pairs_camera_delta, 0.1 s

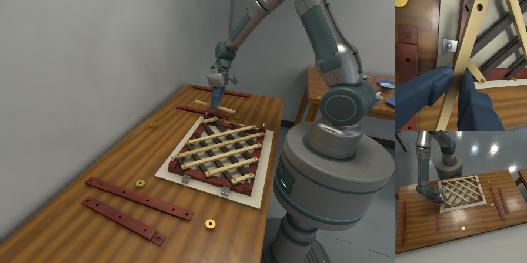R 79 -124 1040, -18 94 28, -48 17 -86, 14. Base. Camera 576, 2 -83 -56

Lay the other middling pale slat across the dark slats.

position x=+2 y=+19 z=-29 rotation rx=-0.3 ry=-14.5 rz=-9.7 grip=-5
